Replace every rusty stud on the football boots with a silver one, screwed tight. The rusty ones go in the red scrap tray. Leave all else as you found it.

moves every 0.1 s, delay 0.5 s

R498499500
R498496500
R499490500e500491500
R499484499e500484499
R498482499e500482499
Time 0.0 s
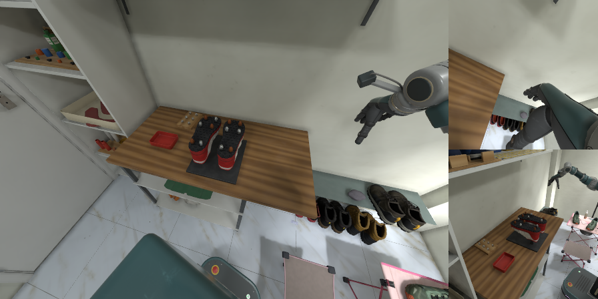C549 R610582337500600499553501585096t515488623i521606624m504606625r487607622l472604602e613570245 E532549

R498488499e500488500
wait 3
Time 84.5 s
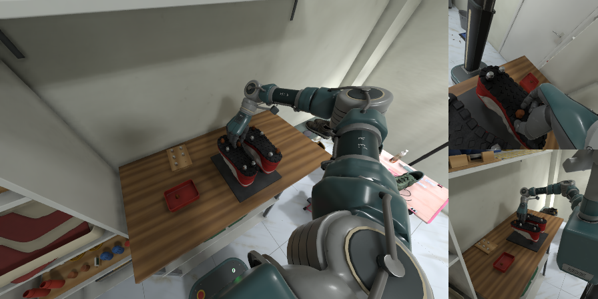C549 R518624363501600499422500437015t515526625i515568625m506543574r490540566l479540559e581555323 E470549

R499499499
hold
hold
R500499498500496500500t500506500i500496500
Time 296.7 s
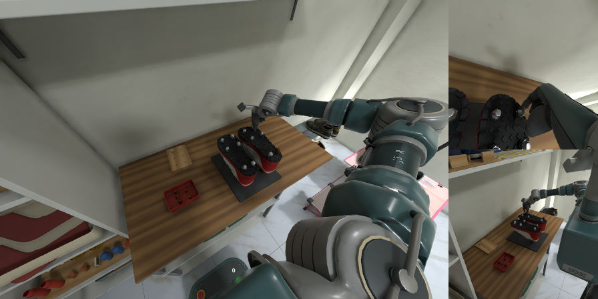C549 R539624390500600500502500600004t515533624i516559625m507543572r490540564l479539557e597554309 E470549

R498498499500556499500e452499526
R498498499500556500500t504516495m500500497r499501498l500501498
R498498499500556500500
R498498499500555500500
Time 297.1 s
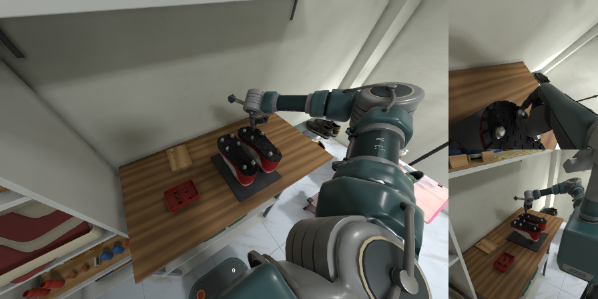C549 R539624390499600500559501581003t514533624i516559625m507544568r491540560l479540555e586550319 E470549

R498498499499552500500m500501499r500502499l500501499
R498498499500534500500
R499498499500514500500
hold
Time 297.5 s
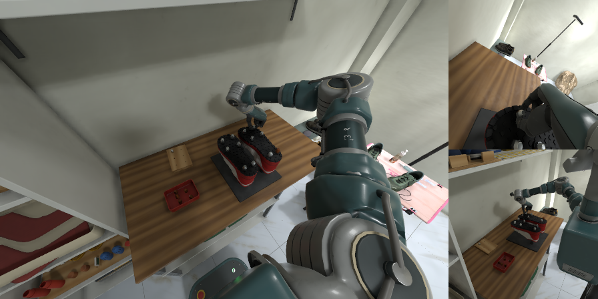C549 R539624390500600501599500517003t513533624i516559625m507544565r490540558l479540552e569550329 E470549

hold
Rt504512497i502488496
R499498499500498500500t501504499i500496499
R499498499500496500500t500499500i500501500
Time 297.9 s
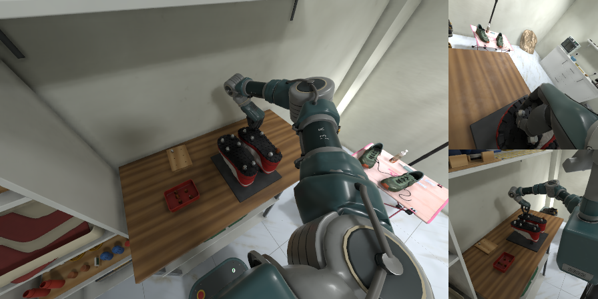C549 R539624390500600500588500452004t513534624i516560626m507544563r490542556l478541551e556555333 E470549

R500499499500490500500t500499500i500501500
R500499499500473501500t500498500i500501500
R501499498500455501500t500497500i500501500
R502499498500445500500t500494500i499505499m500500502r500499501l500499501
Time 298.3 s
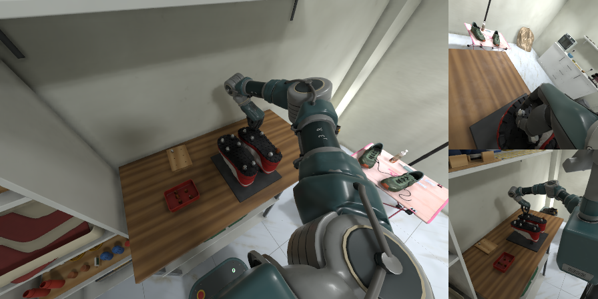C549 R539624390500600500587500451004t514533624i516560626m507545563r490542556l478541551e555555333 E470549

R501499498501442500500t501496500i500505499r500497503l501498503e541490483
R500500499500442500500t501497500m500499507r500498506l500498505
R500499498500442500500t501499500i500501500m500499504
R501500498500443500500m500498505r500500503l500500502
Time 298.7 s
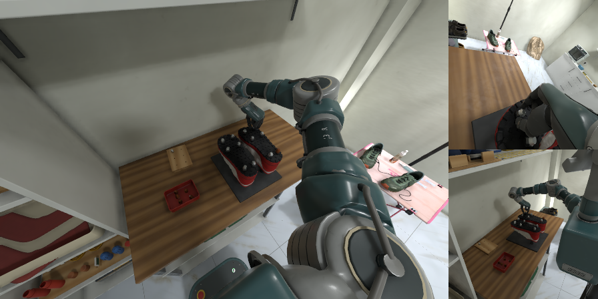C549 R539624390500600500597500475007t514532624i515563626m507545563r490542556l478541551e559554332 E470549

R501500498500443501500m500499504r500500502l500501503
R501500499500442501500r500500502
R501499499500445501500r500500502l501500502
R500498500501464501500m499501502r500500502l501500501
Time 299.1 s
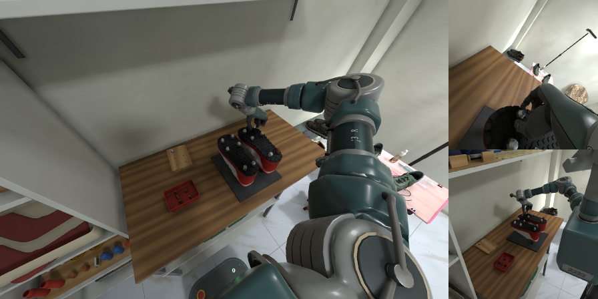C549 R539624390500600500590500544014t514527624i515568625m507544566r490540560l479539554e575549326 E470549

Rr500500502
R499499500l500499501
hold
hold
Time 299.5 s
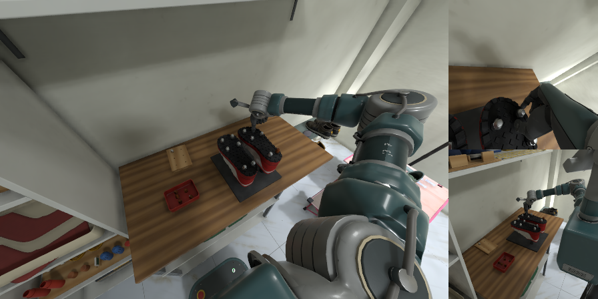C549 R539624390500600499521500598014t515526624i515568625m507542572r490540564l478540558e592552314 E470549

hold
R500499498500500500500
R500500498
hold
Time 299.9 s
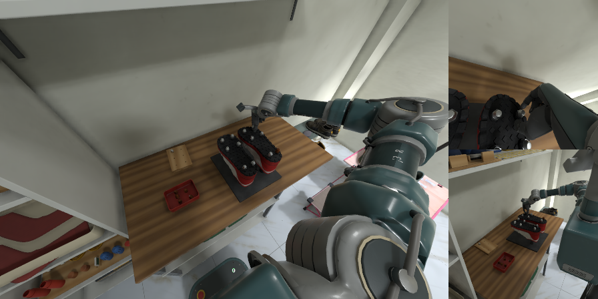C549 R539624390500600500499500600014t515526624i515568625m506543573r490540566l479539559e597554309 E470549

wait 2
R500499499500495500500t500504500i500495500
R499499499500491500500
R499499499500491500500t500504500i500495500
R499499499500494500500t500504500i500495500
Ri500495500
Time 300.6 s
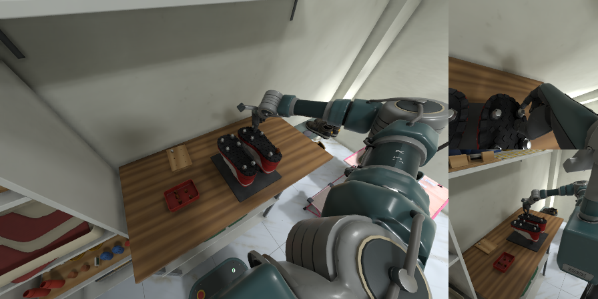C549 R539624390500600500500500600014t515526624i515568625m506543573r490540566l478539560e597554309 E470549

R499499499500501500500t500504500i501495500m500500501
R499499498500505500500t501503499i501497499
R499499498500509500500t501509497i501491497m500500498r500501498l501501499e496495503
R499499498500517500500t502515495i502485494m500500497r500500497l501500497
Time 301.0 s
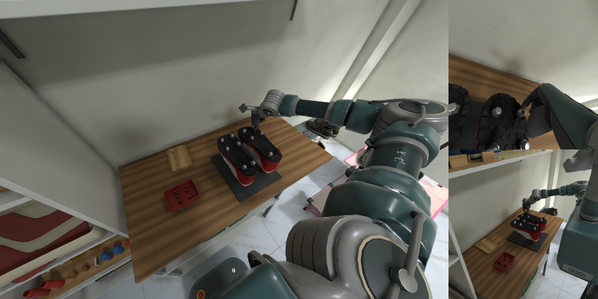C549 R539624390500600500491500600008t515530624i515563625m506543574r490540566l478539560e598554308 E470549

R499499498500527500500t502516495i503484494m500500497r500500497l501500497
R499499498500539499500i503484494m500500497r500500497l501500497
R499499498500549499500m500500497r500500497
R499499499501554499500m500500497r500500497l500500498
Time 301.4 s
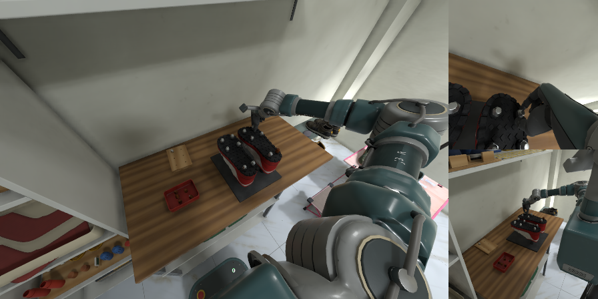C549 R539624391500600500491500600005t515532625i516560626m506543574r490540566l478539560e598554308 E470549

R499498499501555499500m500500497r500500497l500500498e455493531
R499498499500555499500
R498498499500556500500t505516495m500500497r500501497l500501498
R498498499500556500500
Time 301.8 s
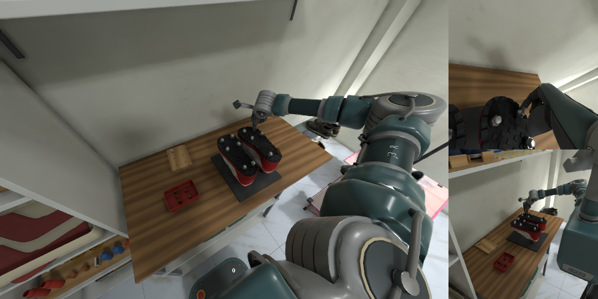C549 R539624390499600500526501597003t514533624i517559625m506543571r490540562l479539556e593552313 E470549

R498498499500555500500m500500497
R498498499500555500500t506516495m500501498r499501499l500501499
R498498499500552500500
R498498499500534500500
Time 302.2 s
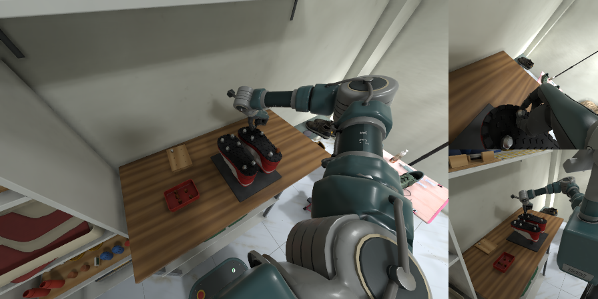C549 R539624390500600500585500553004t513533624i517559625m506544567r491540559l479539554e577549325 E470549

R499498499500514500500t507516495m500501499r500502499l500501499
hold
hold
hold
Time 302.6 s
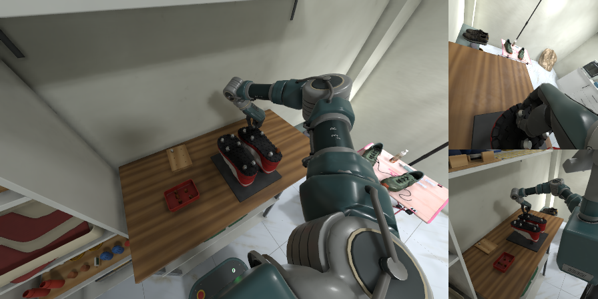C549 R539624390500600500598500479004t513533624i516559625m506544564r490541557l479540552e561553332 E470549

Rt503508498i501492498
R499498500500498500500t499500500i500499500
R500498500500496500500t500499500i500501500
R500498499500490501500t500498500i500501500
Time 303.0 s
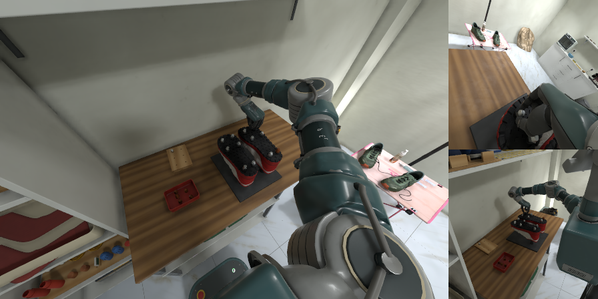C549 R539624390500600500587500451004t514534624i516559625m506545563r490543556l478542551e556555333 E470549

R500499499500473501500t500498500i500501499e515491496
R501499499500455500500t500497500i500502500
R501499498500444500500t501495500i500505499m500500502r500498504l500498503
R501499498500442500500i499505500m500497505r500499503l500499503
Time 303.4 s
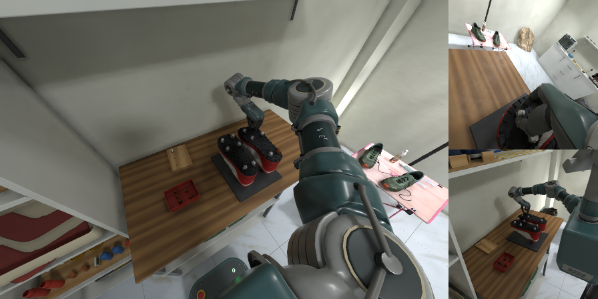C549 R539624390501600500587499451005t514533624i516561626m506546563r490543556l478542551e556555333 E470549

R500500498500442500500i499503500m500498508r500498507l501498506
R500500498500443500500m500498505r500499505l501500504
R500500498500443501500m500499504r500500504l500500503
R500499499500442501500m500500502r500500502l500500502e544504469
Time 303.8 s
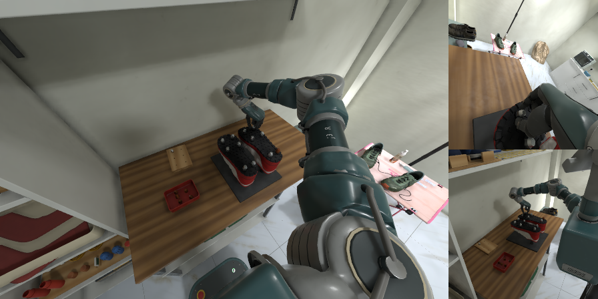C549 R539624390500600500599500484009t514530624i516563626m506546563r490543556l478542551e562552331 E470549

R501499499500442501500m500500502r500500502
R500499499500446501500m500501502
R501499500501465501500l500500501
R500499500501485501500m500501502
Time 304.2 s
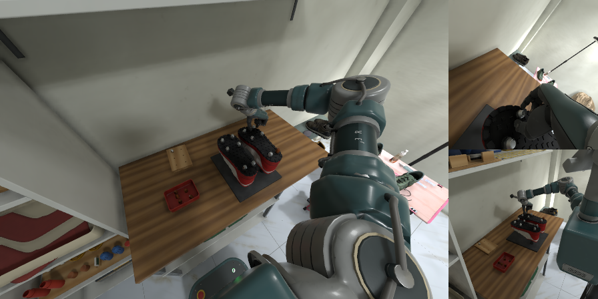C549 R539624390500600500579500561014t515526624i515568626m506543570r490541563l479540557e579550323 E470549

Rr500499501l501499501
hold
hold
R501499499500496500500t500505500i500494500
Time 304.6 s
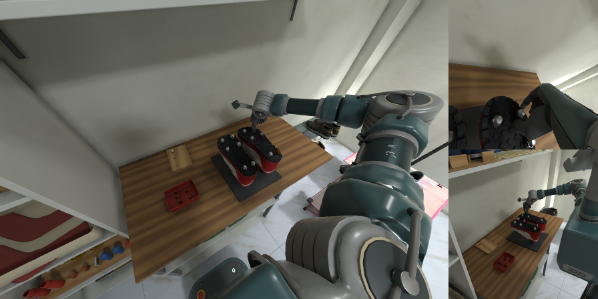C549 R539624390500600499512501599014t515526624i515568626m506542572r490541565l478540558e595553311 E470549

R500499499500491500500
R500499500500490500500i500494500
R499499499500493500500t500504500i501494500
R500499499500498500500t500504500i501494500
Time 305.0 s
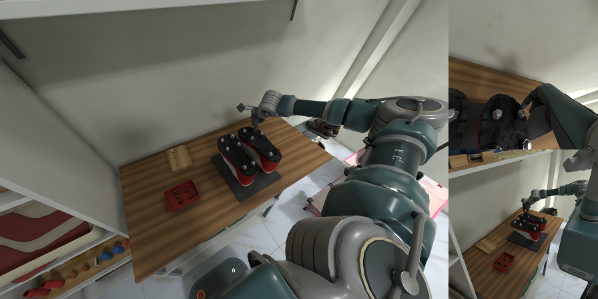C549 R539624390500600500499500600014t515526624i515568626m506543574r490540566l479539560e597553309 E470549

R500499499500502500500t500501500i500498499
R500499499500505500500t501506498i501492497m500500499r500500499l500500499
R500499498500509500500t501513496i502487495m500500497r500500497l500500497
R500499498501518500500t502517494i503484494
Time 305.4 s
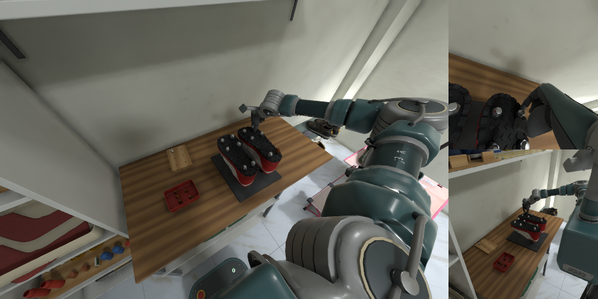C549 R539624391500600500490500599007t515531624i515562626m506543574r490540566l479539560e598554308 E470549

R499499498501527500500m500500497r500500497l501500497
R499499498500539500500i503484494m500500497r500500497l501501497e477492521
R499499498500549500500m500500497r500500497
R499499499500554499500m500500497r500500497l500500498
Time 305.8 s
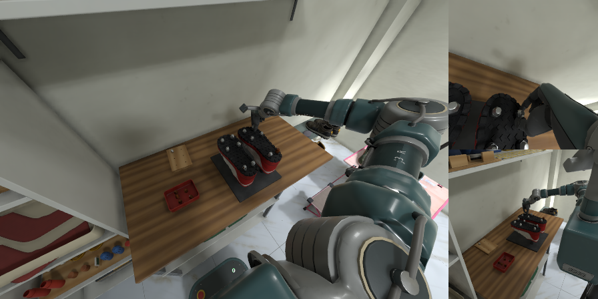C549 R539624391500600500490500600005t515531625i516559626m506543574r490540566l479539559e598554308 E470549

R498499499500555499500i501484494m500500497r500500497l500500498
R498498499500556499500e453497529
R498498499500556499500t506516495m500500497r500501498l500501498
R498498499500556500500
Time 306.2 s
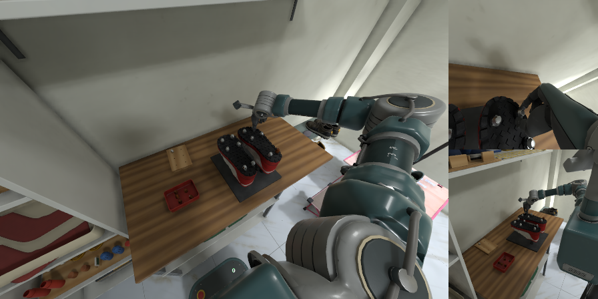C549 R539624391499600500525500597004t514533624i517559625m507544570r490540562l479539556e593552313 E470549

R498498499500556500500
R498498499500556500500t507517495m500501498r499501499l500501499
R497498499500552500500
R498498500500534501500
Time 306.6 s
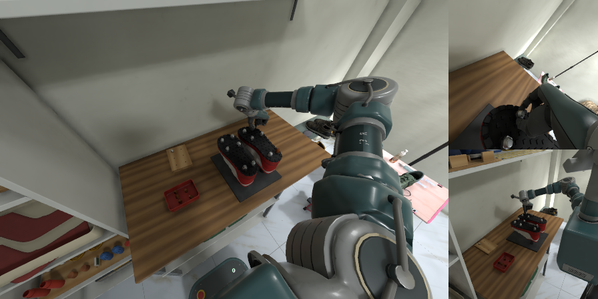C549 R539624390499600501585500553004t512532624i517557625m507544566r490540559l479540553e577550325 E470549

R498498500500514501500t508516495r500502499l500501500
hold
hold
hold
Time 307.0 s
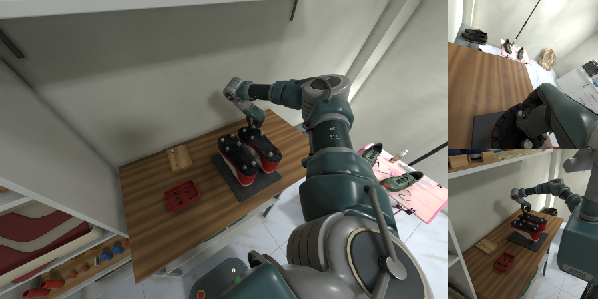C549 R539624390501600500598500478004t512532624i517558625m507544564r490541557l479541551e561553332 E470549

Rt503508498i501492497
R499498500500498501500t499500500i500499500
R500498500500495501500t500499500i500501500
R500499500500490500500t500498500i500501500e502495499
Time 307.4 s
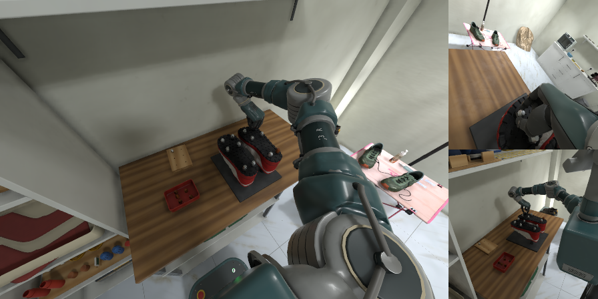C549 R539624390501600500586499450004t514533624i517559626m507545563r490543556l478542551e555556334 E470549

R500499499501473500500t500498500i500501500
R500499499500455500500t500497500i500502500
R501499498500444501500t500495500i499506499m500499504r500498504l501498502
R501499498500442500500t501496500i499506499r500499504l500499503
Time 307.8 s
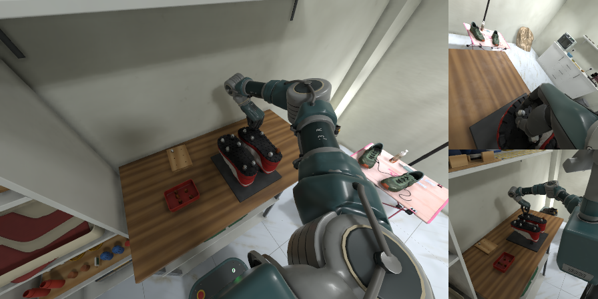C549 R539624390500600500587499450005t514533624i517560626m507545563r490543556l478542551e555556334 E470549

R501499498500442500500t501498500i499504499m500500506r500498507l501498505
R500499499500442500500i499500500m500500506l500499504
R500500499500442501500m500500503r500499505e544501473
R500500499500443501500m500500502r500500502l500500502
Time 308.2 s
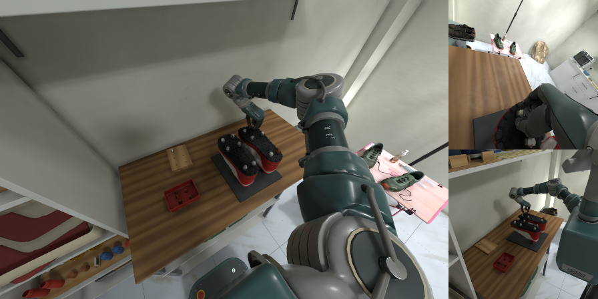C549 R539624390500600500599500483009t514530624i516563626m507545563r490543556l478542551e562552331 E470549

R500500498500443501500m500500502r500500502
R501499499500446501500m500499503l500500502
R501498500501464501500m499500502
Rm499500502
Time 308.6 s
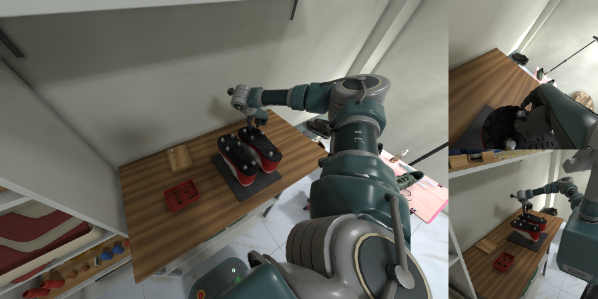C549 R539624390500600500580500560015t515526624i515568625m507544569r490540563l479540556e579550323 E470549

Rl501499501
hold
R500499498500500500500
hold
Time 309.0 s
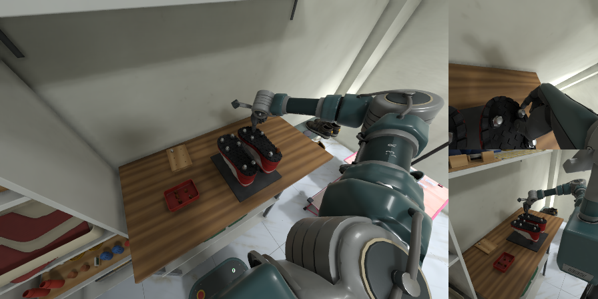C549 R539624390500600499513501599014t515526624i515568625m507543572r490540566l478540558e595552311 E470549

hold
R499500499500495500500t500504500i500495500
R499500499500490500500
R500500498500489500500t500504500i500494500
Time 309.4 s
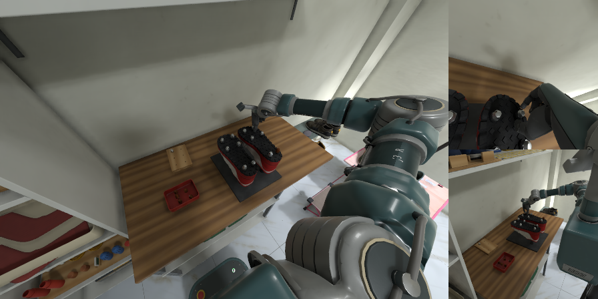C549 R539624391500600500500500600014t515526624i515568626m506543574r490540566l479539560e597553309 E470549

R500499498500493500500t500503500i501494500
Rt500503500i501494500
R499499499500501500500t500503500i500499499
R499499498500505500500t501505499i501492498
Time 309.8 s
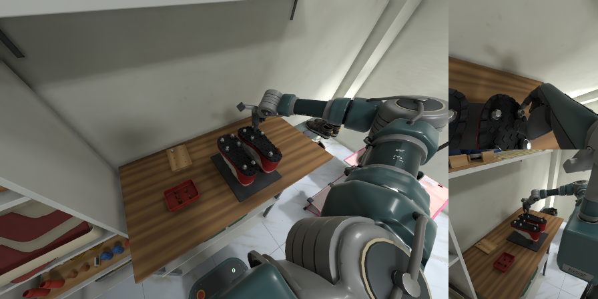C549 R539624390500600500498500600013t515527624i515567626m506543574r490540566l479539560e597553309 E470549

R499499498500510500500t502518494i503479492m500500498r500501498l500501498
R499499498500518500500t504530487i506468485m501500497r500500497l501500497
R499500498500527500500t505534484i508465481m501500497r500500497l501500497e487494513
R499500498500540500500i507465481m500500497r500500497l501500497
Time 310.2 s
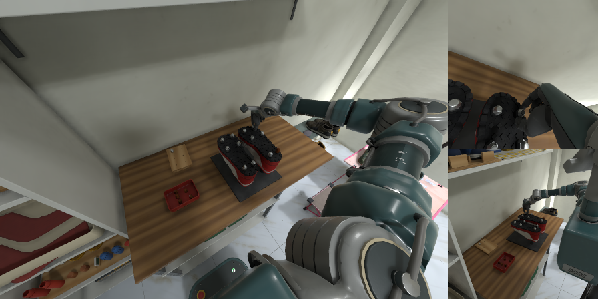C549 R539624390500600500487500599006t515531624i516561626m506543574r490540566l479539560e598554308 E470549

R499500498500551500500m500500497r500500497
R499499498500557499500t506534483m500500497r500500497l500500498e458491532
R499499498500559499500m500500497r500500497l500500498
R499499498500559499500
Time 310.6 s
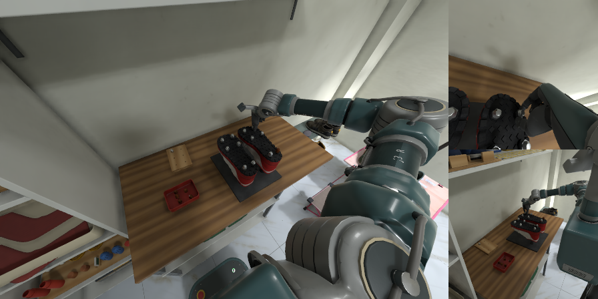C549 R539624390500600500501500600003t515533624i516558626m506543573r490540564l479539558e597553309 E470549

R498499498500559499500t509534483m500500497r500501497l500501498
R498499498499559499500
R498499498499558500500t511534483m500500497e454507518
R498499498500551500500m500501498r499501499l500501499
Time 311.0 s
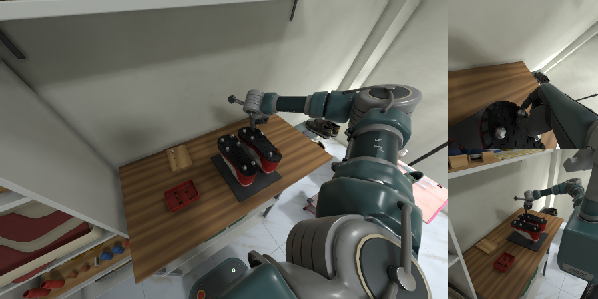C549 R539625390499600500552501585002t513533624i516558626m507543569r490540561l479539555e585551319 E470549

R498498499500542500500
R498498499500532501500
R498499499500524501500t513534483m500501499r500502499l500501499
R498499498500518501500
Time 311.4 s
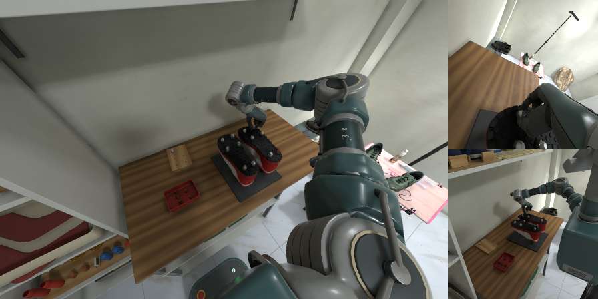C549 R539624390500600501599500510002t510534623i517558625m507544565r491541557l479540552e567551329 E470549

R498498499500515501500
R498498499500512501500
R498498499501509501500t516534483i506466481
R498498499501508501500
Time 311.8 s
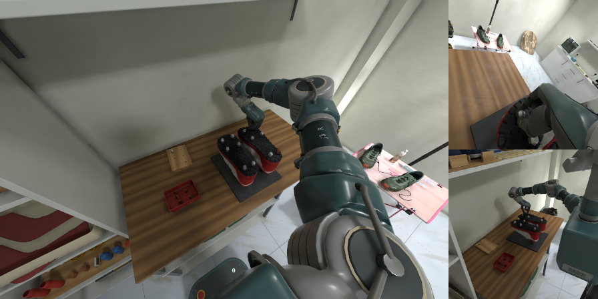C549 R539625390501600500587499452002t509534623i517558626m507545563r490541557l478541551e555554333 E470549

R498498499500507501500
R497498499500506501500
R497498499500505501500t517534483i506467482
R498498499501505501500
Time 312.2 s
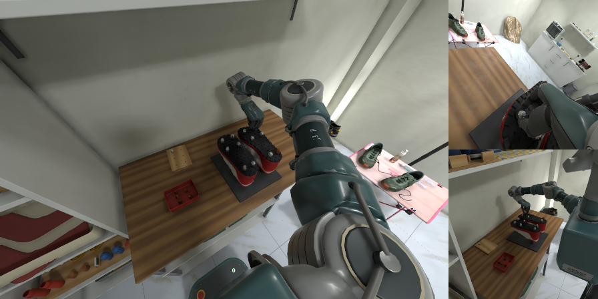C549 R539625390501600500575499434002t509534623i517558626m507545563r490543556l478542551e551557334 E470549

R498498499501505501500t518534483
R498498499501504501500
R498498499500504501500
R498498499500504501500
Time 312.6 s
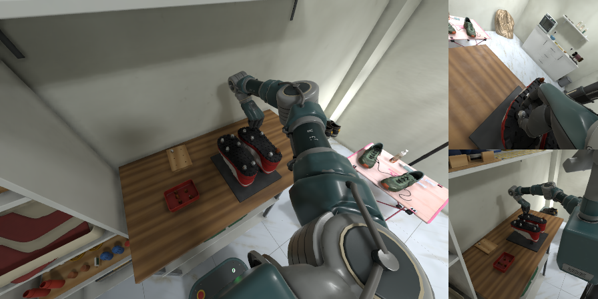C549 R539625390501600499568499427002t509534623i517558626m507545563r490543556l478542551e549558334 E470549

Rt518535482
hold
R498498499501501501500
hold
